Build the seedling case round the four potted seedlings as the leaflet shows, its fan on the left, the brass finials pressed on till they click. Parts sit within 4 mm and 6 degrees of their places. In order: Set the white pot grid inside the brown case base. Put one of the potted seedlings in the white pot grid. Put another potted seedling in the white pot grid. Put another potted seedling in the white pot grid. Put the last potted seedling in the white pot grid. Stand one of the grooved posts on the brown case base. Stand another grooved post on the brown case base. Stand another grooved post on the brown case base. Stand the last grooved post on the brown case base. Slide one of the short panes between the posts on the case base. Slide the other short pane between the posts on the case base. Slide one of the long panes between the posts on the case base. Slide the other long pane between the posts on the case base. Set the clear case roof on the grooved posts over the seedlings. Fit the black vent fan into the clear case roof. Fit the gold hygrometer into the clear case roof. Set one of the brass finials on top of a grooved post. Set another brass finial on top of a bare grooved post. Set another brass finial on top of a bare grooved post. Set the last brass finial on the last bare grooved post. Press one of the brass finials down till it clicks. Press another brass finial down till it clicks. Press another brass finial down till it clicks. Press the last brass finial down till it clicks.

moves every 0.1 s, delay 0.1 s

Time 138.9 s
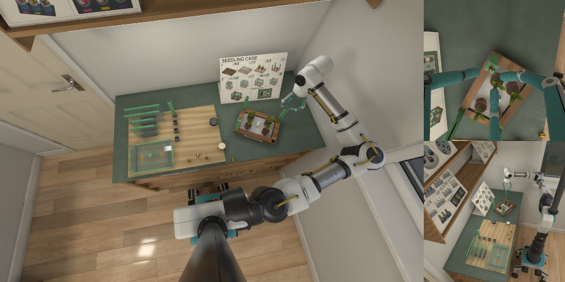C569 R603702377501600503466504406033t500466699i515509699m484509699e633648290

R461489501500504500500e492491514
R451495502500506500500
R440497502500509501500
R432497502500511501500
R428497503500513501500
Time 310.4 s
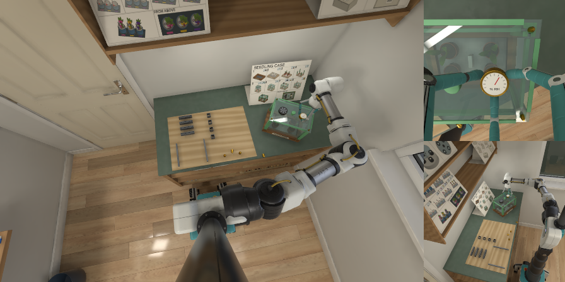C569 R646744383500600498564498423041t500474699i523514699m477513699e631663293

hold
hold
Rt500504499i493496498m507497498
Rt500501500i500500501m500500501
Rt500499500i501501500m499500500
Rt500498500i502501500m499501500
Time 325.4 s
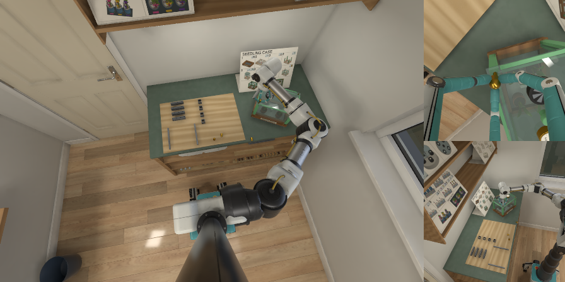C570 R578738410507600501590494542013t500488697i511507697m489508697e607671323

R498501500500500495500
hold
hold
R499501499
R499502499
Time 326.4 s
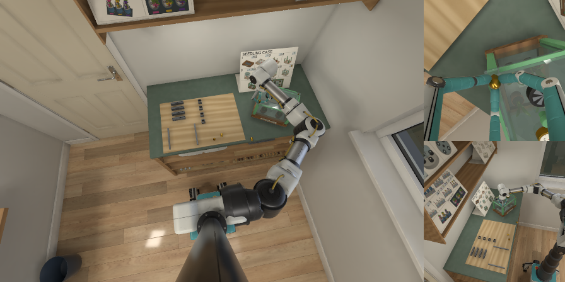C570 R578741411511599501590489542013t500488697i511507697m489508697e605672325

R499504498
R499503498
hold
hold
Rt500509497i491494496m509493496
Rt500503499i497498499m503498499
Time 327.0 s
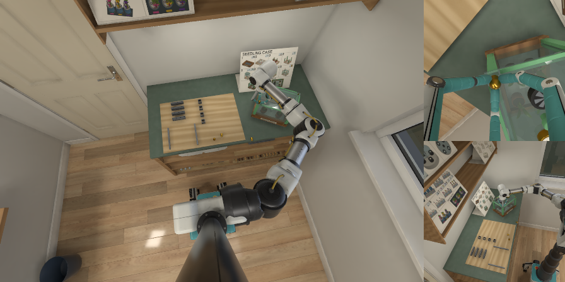C569 R578743411511599501590489542013t500489697i511508697m489508697e605673325

Rt500499500i501500500m499500500
Rt500499500i501500500m499500500
Rt500498500i502501500m499501500
Rt500498500m499501500
hold
Rt500497501i501501501m498501501
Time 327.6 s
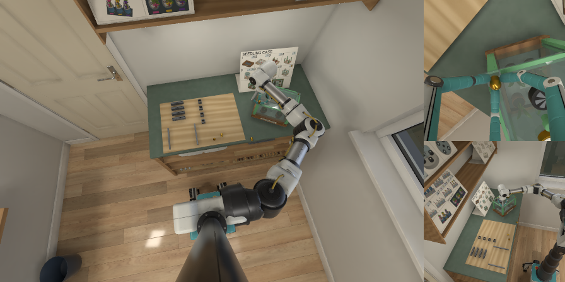C570 R578743410511599501590489542019t500486697i514509697m487509697e605673324

R499492499t500495501i503501501m497501501
R499481499t500495502i504501502m496501502
R499467499t500496501
R499455498t500498501e501482503
R495456496m499500500
R490467492
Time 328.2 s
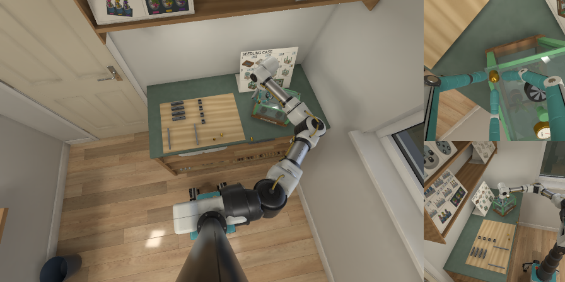C570 R578735410511599501590489542028t500479699i518510699m482511700e606670325

R482485487
R476499482500500501500
R467510477
R459518471500500502500
R451524466499500502500
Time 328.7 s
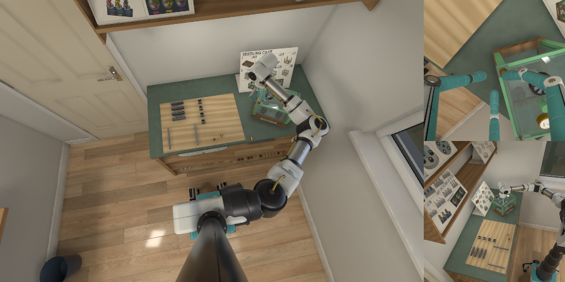C570 R571729406511599501590490542029t500479699i518510699m482511699e607668324

R447526463499500503500e500513497
R445527462
R445527462500501503500
R445527462500501503500
R445527462500501503500
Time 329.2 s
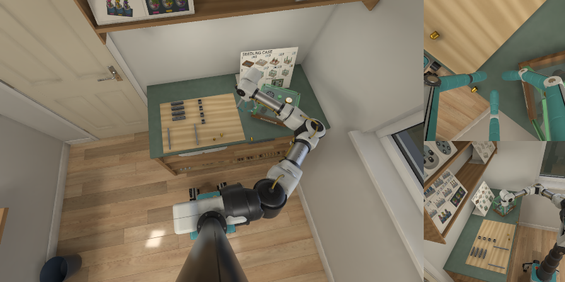C570 R549741391508600501590493542029t500479699i518510699m482511699e605676324

R445527461499500503500
R445528461499500503500
R445527462500500503500
R445527462500501503500e483521504
R446527462500501503500e480521505
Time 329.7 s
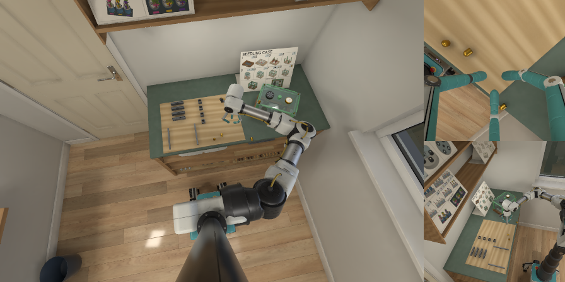C570 R527752376504600501591496542029t500479699i518510699m482511699e599685325

R447526463
R452524467500500503500
R461519473
R471520479
R479527484500500501500
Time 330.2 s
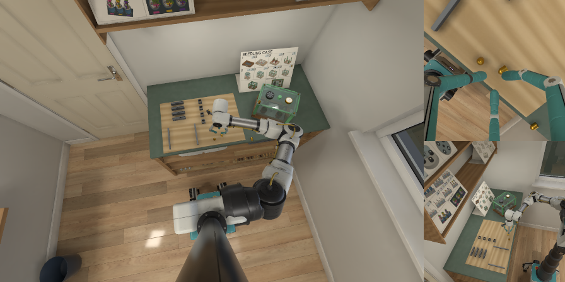C569 R509762364501600500591499541029t500479699i518510699m482510699e592692327

R485533488
R491535493
R496529496
R498518498
hold
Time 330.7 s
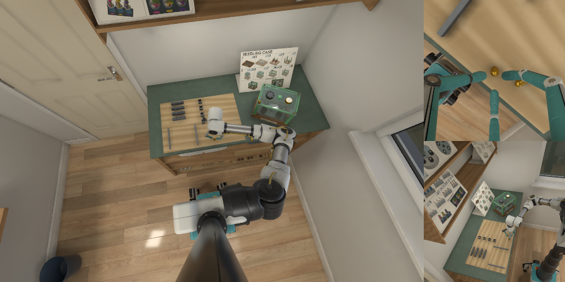C569 R504774360500600500591500541029t500479699i518510699m482510699e588699326

hold
hold
hold
R500509500e502500499
R500519500e501503497
R500524500
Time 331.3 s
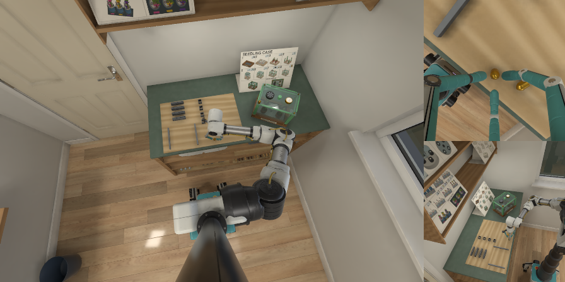C569 R504778360500600500591500541029t500479699i518510699m482510699e588700325

R499523500
R499515499
hold
hold
R499500499
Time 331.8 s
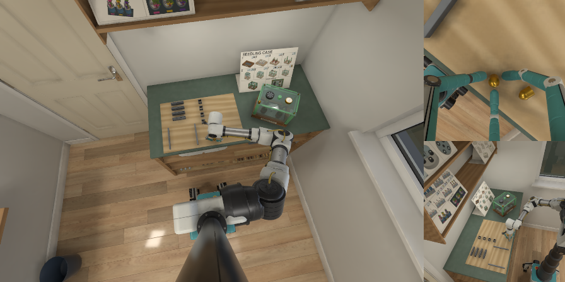C569 R504785360500600500591500541029t500479699i518510699m482511699e587702324

hold
hold
Rt500510499i488493496m512493496
Rt500514496
Rt500514495i488493495m512493495
Rt500514495i488493495m512493495
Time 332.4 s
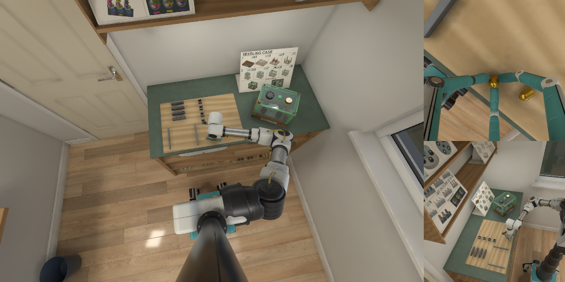C569 R504785360500600500591500541015t500486699i511507697m488507697e587702324

Rt500514495
hold
Rt500513495
hold
Ri489491495m512491495
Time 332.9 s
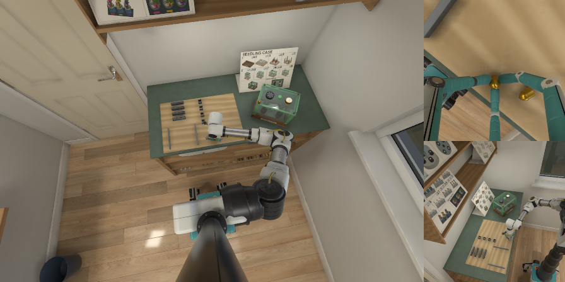C569 R504785360500600500591500541013t500489697i511508697m489508697e587702324

hold
hold
R499487499
R500475499
R505461500
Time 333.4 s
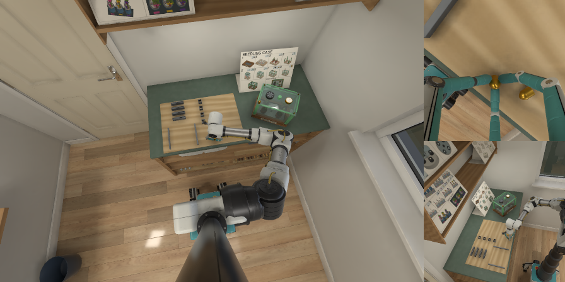C569 R504784360500600500591500541013t500489697i511507697m489508697e587702324

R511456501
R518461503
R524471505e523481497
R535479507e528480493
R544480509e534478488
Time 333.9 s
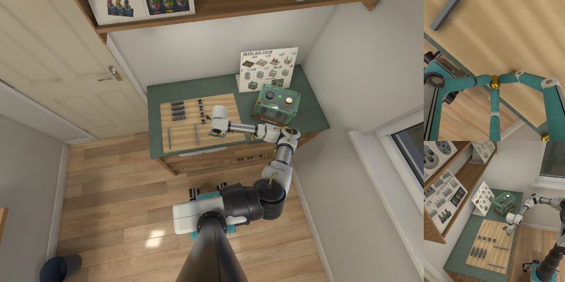C569 R510770362500600500591500541013t500489697i511507697m489508697e593696325

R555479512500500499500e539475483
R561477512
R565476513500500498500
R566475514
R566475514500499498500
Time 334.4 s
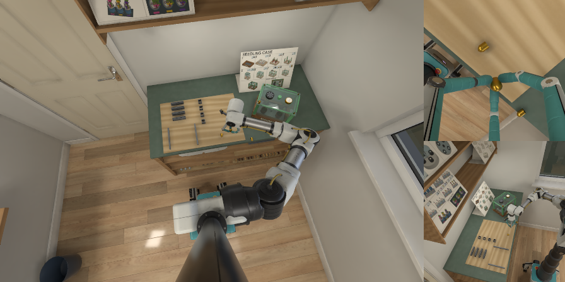C569 R533762367501600500591499541006t500495695i511504697m490504696e607686318

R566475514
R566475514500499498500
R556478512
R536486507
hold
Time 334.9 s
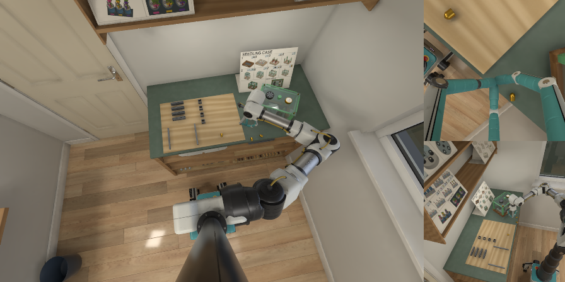C569 R558753373503600500591497542000t500497694i507503695m494503695e620677309

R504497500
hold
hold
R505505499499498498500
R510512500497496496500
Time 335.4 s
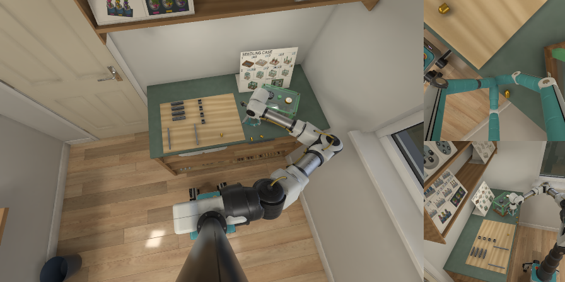C569 R560752374503600500591497542000t500497694i507503695m494503695e621675307

R515517501495492493500
R516519501492489490500
R516520502490486488500
R517521502489485488500
R517521502488484488500
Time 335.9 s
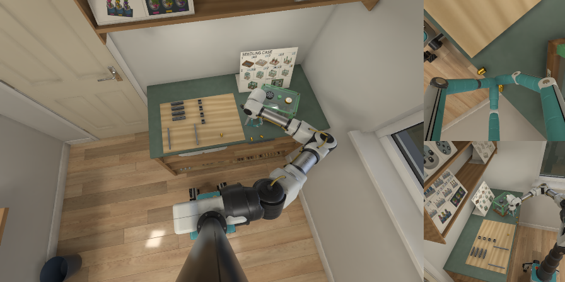C569 R567759374515599492584492554000t500497694i507503695m494503695e618678310

R517521501488485488500
R517521501487485488500
R517521501486485488500
R517521502486485488500
R517521502486486489500
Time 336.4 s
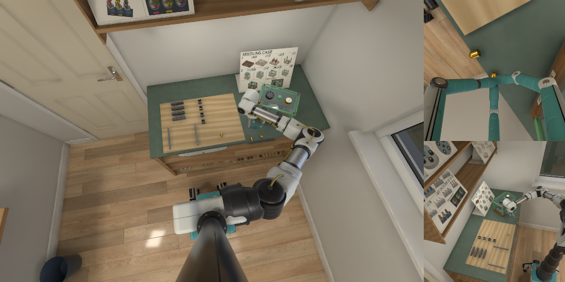C569 R577769374535591478567492574000t500497694i507503695m494503695e607684319

R515519501487488491500
R513516500489490492500
R511514499490492494500
R510514498492493495500
R511517495493494496500
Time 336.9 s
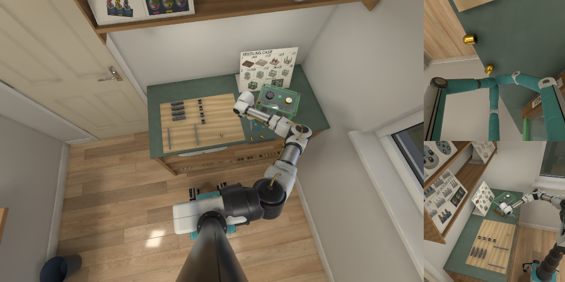C570 R583775374547583471556497583000t500497694i507503695m494503695e601687323

R512518492
R509514493
R505508495499499499500
hold
hold
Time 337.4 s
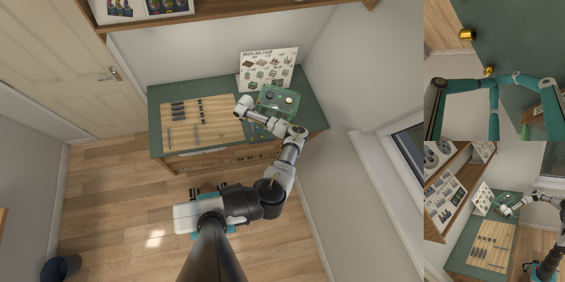C569 R587780372551580468553500585000t500497694i507503695m494503695e598690323

hold
hold
Rt500486505i498500502m502500502
hold
Rt500486504i499501502m501501502
Rt500489502i501502503m498501503
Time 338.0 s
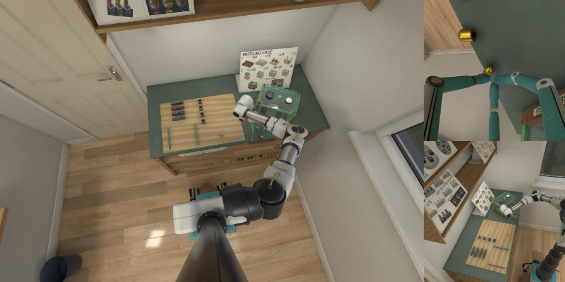C570 R587781372551580468552500585006t500484698i506503697m494503697e598690323

Rt500490501m498501502
Rt500490500i501501501
Rt500491500
Rt500491500
hold
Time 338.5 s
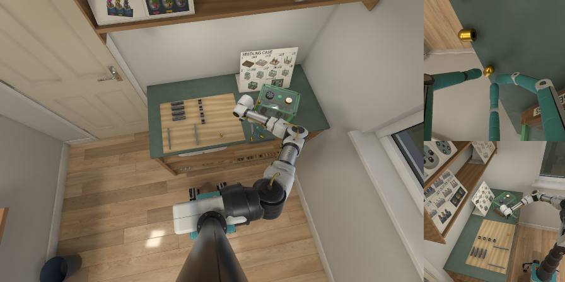C570 R587781372551580468552500585020t500469699i507505699m493504700e598690323

hold
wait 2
R504506496500501500500e500500500
R509514493500503500500e501502498
R512518491
R511517491
